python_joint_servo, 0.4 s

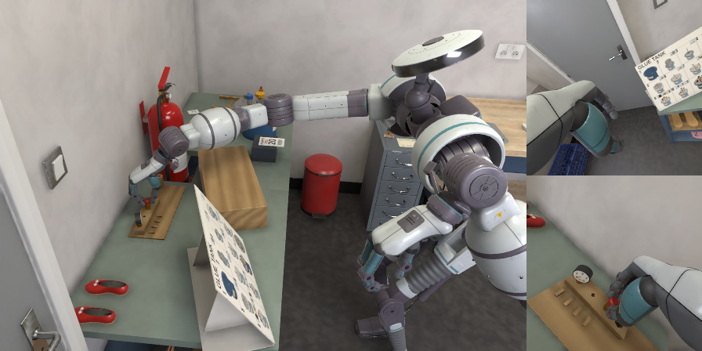R joints 107 20 -78 55 57 -56 33, 1032 -86 70, 1 1 -100, 99 12 1, 12, tips 22 41 153, 34 74 155, 9 72 154. L joints 6 68 73 127 79 -108 25, 417 593 383, 0 0 -100, -97 -26 0, 40, tips 21 -27 153, 30 -88 155, 6 -88 154. Torso joints 402. Base. Camera 721 1152 1006, -8 -83 -56, -100 7 3
right.servo_j([1.867, 0.342, -1.359, 0.952, 0.989, -0.979, 0.576])
right.gripper.move(0.012)
right.move_thumb(0.022, 0.041, 0.153)
right.move_index(0.034, 0.074, 0.155)
right.move_middle(0.009, 0.072, 0.154)
left.servo_j([0.112, 1.187, 1.271, 2.213, 1.376, -1.882, 0.444])
left.gripper.move(0.040)
left.move_thumb(0.021, -0.027, 0.153)
left.move_index(0.030, -0.088, 0.155)
left.move_middle(0.006, -0.088, 0.154)
torso.move(0.402)
base.move(0.000, 0.000, 0.000)

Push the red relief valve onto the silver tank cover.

right.gripper.move(0.000)
right.move_thumb(0.023, 0.052, 0.150)
right.move_index(0.033, 0.068, 0.153)
right.move_middle(0.009, 0.068, 0.152)
left.gripper.move(0.041)
